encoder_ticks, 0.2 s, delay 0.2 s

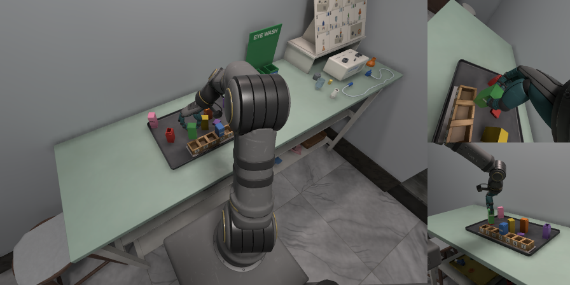R joints 29 20 6 105 42 57 -106, 465 -62 117, 0 0 -100, 52 85 0, 27, tips 13 19 104, 17 59 105, 3 59 105. Torso joints 502. Base. Camera 3 120 666, 51 -31 -80, -52 -86 0
2380,2278,2119,3245,2526,2698,837,27,13,19,104,17,59,105,3,59,105,502,0,0,2048

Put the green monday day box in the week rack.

2324,2077,2114,3508,2619,2353,1173,13,14,32,101,17,50,103,3,54,104,502,0,0,2048
